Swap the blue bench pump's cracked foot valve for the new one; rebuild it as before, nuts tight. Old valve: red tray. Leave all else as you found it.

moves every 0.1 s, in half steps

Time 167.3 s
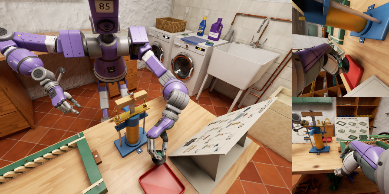C539 R421618366560580503528482406028t515517624i515577625m507543574r490541566e325557423 L518622311519574436596500528013t515466624i521435626m504442625r488446622e537603416

L503536432
L508532444
L507520469
L503510488
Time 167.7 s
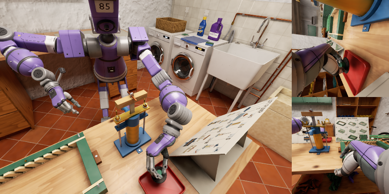C539 R421618366561580503528482406028t515517624i515577625m507543574r490541566e325557423 L518628299518574435596500527013t515466624i521435626m504442625r488446622e526597406

L504504499500498500500
hold
hold
Lt503486496i499514496
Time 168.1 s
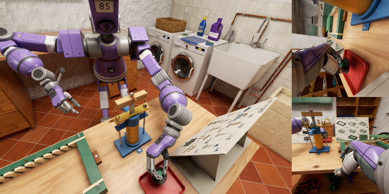C539 R421618366561580503528482406028t515517624i515577625m507543574r490541566e325557424 L518628299518574436596500528013t515466624i521435626m504442625r488446622e526597406

L500504500
L504518495
L505532491
L504534493
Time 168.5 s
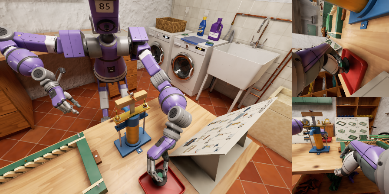C539 R421618366561580502528482406028t515517624i515577625m507543574r490541566e325557424 L519632298519574436596500528013t515467624i521436626m504442625r488446622e524597405

L501530496
L501528498
L500526500
L500516500
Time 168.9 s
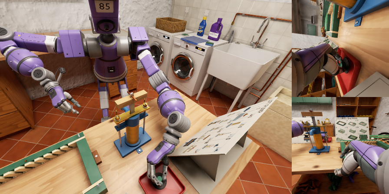C539 R421618366561580503528482406028t515517624i515577625m507543574r490541566e325557423 L519637297518574436596500528013t515467624i521436626m504442625r488446622e522597404

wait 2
Lt501488497i500510497m500501500
Lt500496499i500503499m500501500
Lt500501500i500499500m500499500r500499500
Lt500501500i500499500m500498500r500498500
Lt500501500i500498500m500497500r500497500
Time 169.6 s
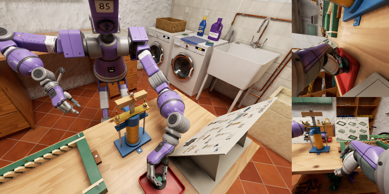C539 R421618366561580503528482406028t515517624i515577625m507543574r490541566e325557423 L519638297519574435596500528016t515469625i521435626m504442625r488445622e522597404

Lt500502500i500497500m500497500r500497500
Lt500505500i500494500m500493500r500493500
Lt500508499i500491499m500489500r500491499
Lt500506499m500492500r500490500
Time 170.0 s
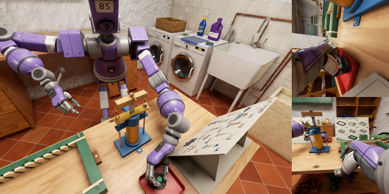C539 R421618366561580503528482406028t515517624i515577625m507543574r490541566e325557423 L519638298519574436596500528027t515474625i521430625m504434625r488437622e522597404

Li500494500r500492500
Li500497500
hold
L500496500i501500500
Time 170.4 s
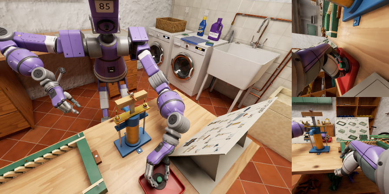C539 R421618366561580503528482406028t515517624i515577625m507543574r490541566e325557423 L519638298519574436596500528035t515477624i521425625m504430625r488429622e522598404

L500476500i501501500
L499454502i500503500
L499440512i500504500
L497440526
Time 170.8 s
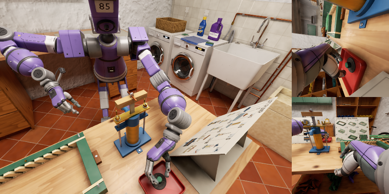C539 R421618366561580503528482406028t515517624i515577625m507543574r490541566e325557424 L519630298519574435596500528034t515477624i521428625m504430625r488429622e525597406

L497448553
L499456577499498502500
L521466593500494500500e579534579
L546480592500494500500e577522580
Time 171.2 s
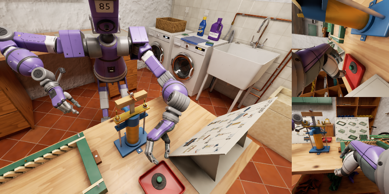C539 R421618366561579503528482406028t515517624i515577625m507543574r490541566e325557424 L519621313520574436595500530033t515477624i521429625m504430625r488429622e538604418

L569490586501492502500
L579494581501492502500
L578490585502492501500
L569488593500490500500
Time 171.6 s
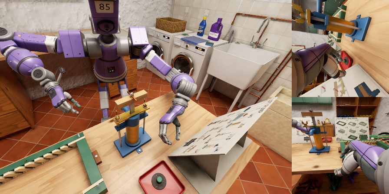C539 R421618366561579503528482406028t515517624i515577625m507543574r490541566e325557424 L534619330524574437594500535033t515477624i521429625m504430625r488429622e551606435

L546480599500488500500
L526472603500486500500
L513466608502486501500
L504466607501486502500
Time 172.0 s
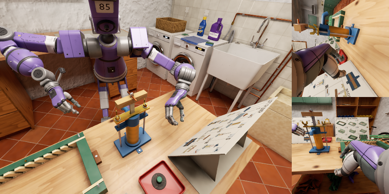C539 R421618366561579503528482406028t515517624i515577625m507543574r490541566e325557424 L541613352530574439590500544033t515477624i521429625m504430625r488429622e561603456

L502464609501486502500
L501464606500486500500
L500470585500488500500e523406602
L501480563500492500500
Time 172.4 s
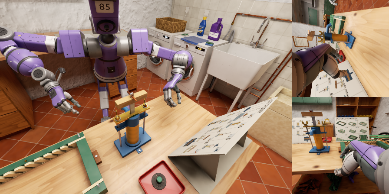C539 R421618366561579503528481406028t515517624i515577625m507543574r490541566e325557424 L541607373536574442585500553033t515477624i521429625m504430625r488429622e567589479

L497484545e506354566
L496484543502496501500e490330557
L501482548502492501500e474348553
L503480555499492502500e461380555
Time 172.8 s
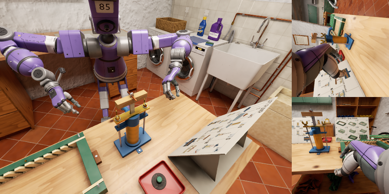C539 R421618366561579503528482406028t515517624i515577625m507543574r490541566e325557424 L541603383538574445583499556033t515477624i521429625m504430625r488429622e566558491

L503486549499494502500
L502492528
hold
hold
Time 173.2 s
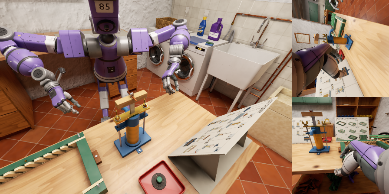C539 R421618366561579503528482406028t515517624i515577625m507543574r490541566e325557424 L541601389539574445581500558033t515477624i521429625m504430625r488429622e561547498

hold
hold
hold
L500500500
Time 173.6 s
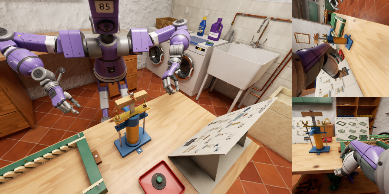C539 R421618366561580503528482406028t515517624i515577625m507543574r490541566e325557424 L541601389539574445581500558033t515477624i521429625m504430625r488429622e561548497

hold
hold
hold
hold
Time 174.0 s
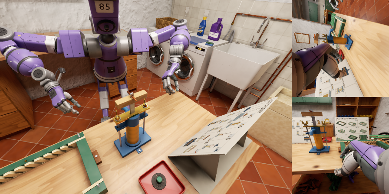C539 R421618366561580503528482406028t515517624i515577625m507543574r490541566e325557424 L541601389539574445581500558033t515477624i521429625m504430625r488429622e561548497

done
